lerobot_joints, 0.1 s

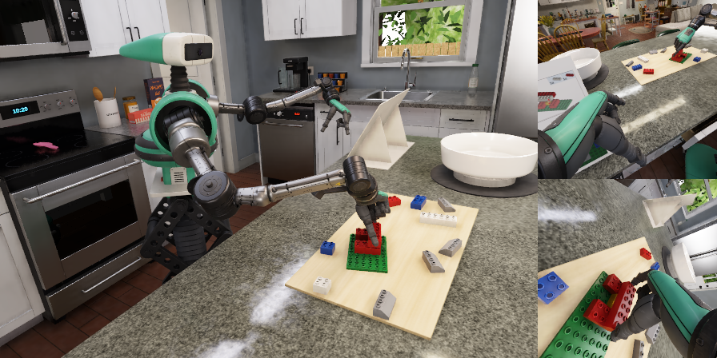R joints 21 62 3 74 89 -81 -85, 480 -522 974, 25 -16 -96, 44 90 -4, 63, tips 13 -7 124, 14 97 124, 7 45 62, -10 43 56, -22 42 51. L joints 75 16 -32 45 82 -92 -24, 600 97 1083, -38 -31 -87, -62 79 -1, 72, tips 15 12 123, 16 -106 124, 6 -43 75, -10 -40 67, -21 -39 59. Torso joints 312. Base. Camera 91 -1308 1468, 15 92 -36, 98 -18 -7
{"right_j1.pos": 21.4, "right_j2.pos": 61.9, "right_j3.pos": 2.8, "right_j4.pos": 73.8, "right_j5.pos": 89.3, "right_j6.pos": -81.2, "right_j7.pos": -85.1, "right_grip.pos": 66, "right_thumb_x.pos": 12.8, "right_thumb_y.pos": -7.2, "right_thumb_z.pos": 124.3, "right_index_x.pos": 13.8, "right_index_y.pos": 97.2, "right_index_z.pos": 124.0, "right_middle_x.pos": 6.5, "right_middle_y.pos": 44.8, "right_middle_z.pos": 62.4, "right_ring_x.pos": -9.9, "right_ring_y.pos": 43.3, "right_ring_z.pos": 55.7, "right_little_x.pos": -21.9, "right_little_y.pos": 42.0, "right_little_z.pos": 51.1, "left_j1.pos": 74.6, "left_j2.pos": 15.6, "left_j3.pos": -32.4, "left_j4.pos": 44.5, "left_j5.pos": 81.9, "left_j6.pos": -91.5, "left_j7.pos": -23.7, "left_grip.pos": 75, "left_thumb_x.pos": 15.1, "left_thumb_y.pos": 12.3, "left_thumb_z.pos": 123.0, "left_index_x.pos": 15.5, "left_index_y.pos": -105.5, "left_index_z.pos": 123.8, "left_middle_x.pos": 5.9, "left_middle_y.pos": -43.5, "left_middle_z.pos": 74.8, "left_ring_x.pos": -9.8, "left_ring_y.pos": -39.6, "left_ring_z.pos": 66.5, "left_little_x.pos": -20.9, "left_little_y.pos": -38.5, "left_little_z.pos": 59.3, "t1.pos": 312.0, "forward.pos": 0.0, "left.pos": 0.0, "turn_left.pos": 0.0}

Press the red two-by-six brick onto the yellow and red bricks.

{"right_j1.pos": 21.4, "right_j2.pos": 61.0, "right_j3.pos": 1.3, "right_j4.pos": 72.7, "right_j5.pos": 88.0, "right_j6.pos": -80.4, "right_j7.pos": -85.8, "right_grip.pos": 50, "right_thumb_x.pos": 16.6, "right_thumb_y.pos": 44.0, "right_thumb_z.pos": 123.4, "right_index_x.pos": 18.4, "right_index_y.pos": 45.4, "right_index_z.pos": 117.2, "right_middle_x.pos": 6.5, "right_middle_y.pos": 44.7, "right_middle_z.pos": 62.9, "right_ring_x.pos": -10.2, "right_ring_y.pos": 42.8, "right_ring_z.pos": 55.8, "right_little_x.pos": -21.5, "right_little_y.pos": 42.0, "right_little_z.pos": 51.2, "left_j1.pos": 75.6, "left_j2.pos": 14.8, "left_j3.pos": -32.7, "left_j4.pos": 42.5, "left_j5.pos": 81.6, "left_j6.pos": -91.4, "left_j7.pos": -24.4, "left_grip.pos": 75, "left_thumb_x.pos": 15.0, "left_thumb_y.pos": 12.0, "left_thumb_z.pos": 123.1, "left_index_x.pos": 15.7, "left_index_y.pos": -105.7, "left_index_z.pos": 124.2, "left_middle_x.pos": 5.8, "left_middle_y.pos": -43.5, "left_middle_z.pos": 74.7, "left_ring_x.pos": -9.8, "left_ring_y.pos": -39.7, "left_ring_z.pos": 66.3, "left_little_x.pos": -21.5, "left_little_y.pos": -38.4, "left_little_z.pos": 59.8, "t1.pos": 311.2, "forward.pos": 0.0, "left.pos": 0.0, "turn_left.pos": 0.0}
